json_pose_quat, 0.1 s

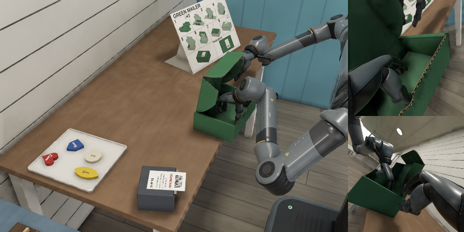R 509 -167 884, 23 66 -72, 23 68 70, 30, tips 17 23 123, 25 68 124, 6 71 125, -15 71 121. L 475 -5 798, 2 -1 -100, -83 56 -2, 71, tips 16 -2 123, 27 -90 125, 6 -89 124, -17 -92 121. Base. Camera 220 1181 1682, 31 -74 -60, -92 -39 1
{"right": {"position": [0.509, -0.167, 0.884], "rotation": [0.066, 0.154, 0.914, 0.370], "gripper": 0.030, "thumb": [0.017, 0.023, 0.123], "index": [0.025, 0.068, 0.124], "middle": [0.006, 0.071, 0.125], "ring": [-0.015, 0.071, 0.121]}, "left": {"position": [0.475, -0.005, 0.798], "rotation": [0.007, -0.471, 0.882, -0.010], "gripper": 0.071, "thumb": [0.016, -0.002, 0.123], "index": [0.027, -0.090, 0.125], "middle": [0.006, -0.089, 0.124], "ring": [-0.017, -0.092, 0.121]}, "base": [0.000, 0.000, 0.000]}

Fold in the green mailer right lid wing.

{"right": {"position": [0.491, -0.135, 0.893], "rotation": [0.065, 0.159, 0.912, 0.373], "gripper": 0.032, "thumb": [0.016, 0.023, 0.123], "index": [0.025, 0.071, 0.125]}, "left": {"position": [0.475, -0.003, 0.786], "rotation": [0.002, -0.472, 0.881, -0.003], "thumb": [0.017, -0.004, 0.124], "middle": [0.006, -0.091, 0.125]}}
